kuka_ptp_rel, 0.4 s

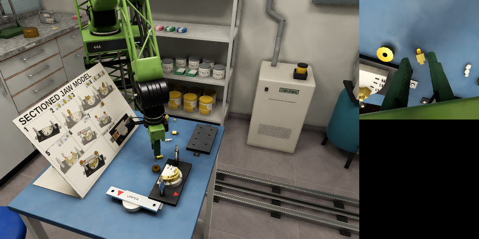R joints -3 58 94 0 28 96, 926 45 894, 0 0 -100, -100 4 0, 28. Torso joints 816. Base. Camera 1601 -105 1513, -77 28 -57, 34 94 -1

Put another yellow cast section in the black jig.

PTP_REL {A1 -0.51, A2 1.69, A3 -0.29, A4 -0.22, A5 -1.62, A6 0.71}
